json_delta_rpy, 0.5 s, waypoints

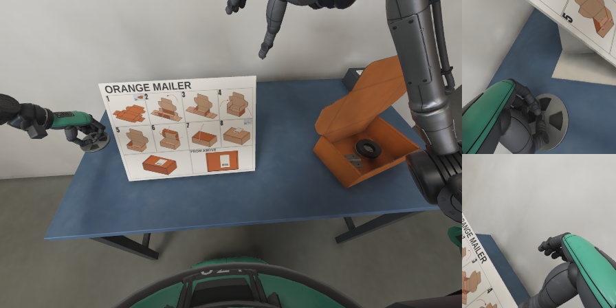R 514 -77 400, 41 30 -86, 69 52 50, 92, tips 15 -7 124, 21 100 126, 4 100 125, -13 101 122, -28 99 105. L 546 411 70, -1 0 -100, -76 65 0, 2, tips 17 -33 108, 19 -56 109, 7 -45 62, -10 -43 56, -22 -42 51. Base. Head -5 50. Camera 106 -6 548, 58 -6 -81, -9 -100 1

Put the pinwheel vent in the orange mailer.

{"right": {"position": {"x": -0.7, "y": -0.4, "z": 0.7}, "index": {"index_x": 0.1, "index_y": 0.1, "index_z": -0.7}, "middle": {"middle_x": 0.0, "middle_y": -0.2, "middle_z": 0.0}, "ring": {"ring_x": -0.1, "ring_y": 0.8, "ring_z": 0.0}, "little": {"little_x": -0.3, "little_y": 1.8, "little_z": -1.3}}, "left": {"position": {"x": -5.8, "y": -10.9, "z": 174.6}, "rotation": {"roll": -0.5, "pitch": -0.6, "yaw": 3.4}, "grip": 0.00, "thumb": {"thumb_x": 2.1, "thumb_y": -17.6, "thumb_z": -13.0}, "index": {"index_x": 3.9, "index_y": 19.1, "index_z": -14.5}, "middle": {"middle_x": 0.0, "middle_y": 0.0, "middle_z": -0.1}, "ring": {"ring_x": -0.1, "ring_y": -0.4, "ring_z": -0.3}, "little": {"little_x": 0.4, "little_y": 0.0, "little_z": 0.0}}, "base": {"forward": 0.1, "left": 0.1, "turn_left": 0.0}, "head": {"pan": 0.1, "tilt": 0.0}}
